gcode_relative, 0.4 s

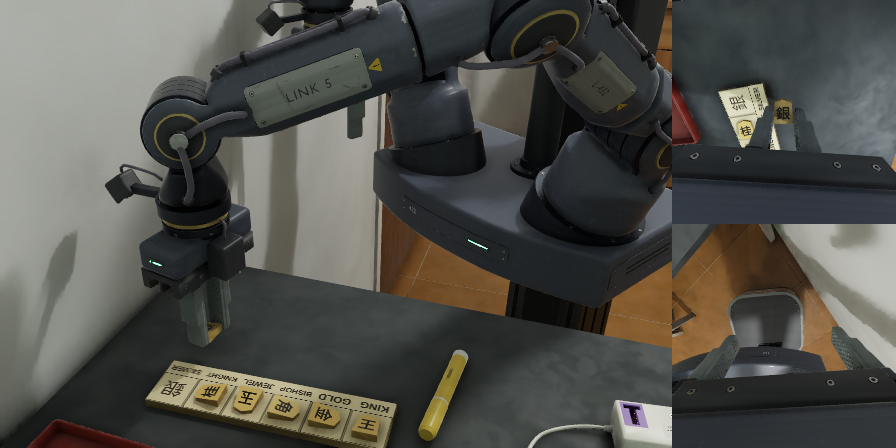R 299 -136 152, 0 0 -100, 0 -100 0, 110. L 606 63 47, 0 0 -100, -93 -36 0, 23. Camera 834 583 469, -53 -70 -48, -79 61 -1

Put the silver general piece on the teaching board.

T2 G91 G1 X46.9 Y28.3 Z-5.7 A0.0 B-0.2 C14.0 S19.0
